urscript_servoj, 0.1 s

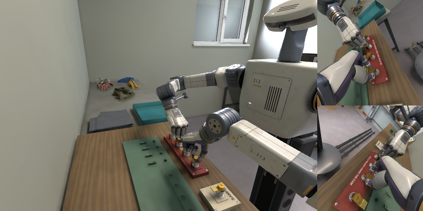R joints 66 54 -70 114 103 -69 -45, 430 -134 60, 0 0 -100, -15 99 0, 5, tips 15 32 124, 15 61 125, 7 44 73, -10 40 65, -21 39 58. L joints 65 37 -71 117 77 -65 -7, 431 8 61, 0 0 -100, -15 99 0, 5, tips 16 -33 124, 16 -60 125, 6 -44 71, -10 -40 63, -21 -39 57. Torso joints 659. Base. Camera 740 439 457, -32 -88 -35, -94 34 0
servoj([1.1481, 0.9461, -1.2187, 1.9894, 1.7930, -1.1969, -0.7914]) # right
rq_move(241) # right
set_thumb([0.015, 0.032, 0.124]) # right
set_index([0.015, 0.061, 0.125]) # right
set_middle([0.007, 0.044, 0.073]) # right
set_ring([-0.010, 0.040, 0.065]) # right
set_little([-0.021, 0.039, 0.058]) # right
servoj([1.1383, 0.6393, -1.2409, 2.0408, 1.3520, -1.1346, -0.1145]) # left
rq_move(243) # left
set_thumb([0.016, -0.033, 0.124]) # left
set_index([0.016, -0.060, 0.125]) # left
set_middle([0.006, -0.044, 0.071]) # left
set_ring([-0.010, -0.040, 0.063]) # left
set_little([-0.021, -0.039, 0.057]) # left
set_torso([0.659])
set_base([0.000, 0.000, 0.0000])

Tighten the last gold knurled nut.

servoj([1.1387, 0.9790, -1.2192, 2.0402, 1.7244, -1.1314, -0.6454]) # right
rq_move(255) # right
set_thumb([0.017, 0.050, 0.118]) # right
set_index([0.018, 0.042, 0.118]) # right
set_middle([0.007, 0.044, 0.070]) # right
set_ring([-0.010, 0.040, 0.062]) # right
set_little([-0.021, 0.039, 0.057]) # right
servoj([1.1477, 0.6214, -1.2364, 1.9919, 1.4563, -1.1535, -0.2891]) # left
rq_move(255) # left
set_thumb([0.017, -0.051, 0.117]) # left
set_index([0.019, -0.041, 0.118]) # left
set_middle([0.006, -0.044, 0.068]) # left
set_ring([-0.010, -0.040, 0.061]) # left
set_little([-0.021, -0.040, 0.055]) # left
set_base([0.000, 0.000, -0.0001])
